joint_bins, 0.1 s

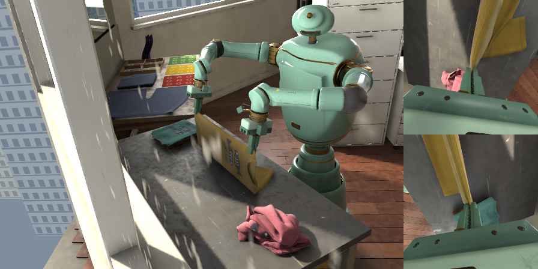R joints 109 45 -98 98 115 -95 -7, 558 -230 1004, 23 1 -97, 97 0 23, 4. L joints 108 42 -98 98 115 -96 -5, 558 212 1003, 22 1 -97, -97 0 -22, 4. Torso joints 299. Base. Camera 1207 1137 1676, -39 -80 -47, -88 47 -8

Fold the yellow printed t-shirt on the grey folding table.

123 124 129 119 125 131 122 9 123 124 129 118 126 130 121 2 128 128 128 128
